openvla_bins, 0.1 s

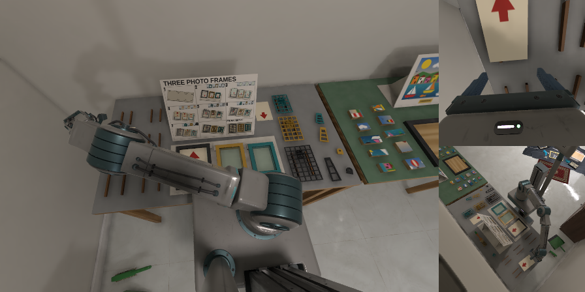R -483 23 822, 0 46 89, 100 0 1, 110. Base. Head -6 62. Camera 797, 0 -47 -88

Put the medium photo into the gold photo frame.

128 128 128 128 128 128 254 149 128 128 128 128
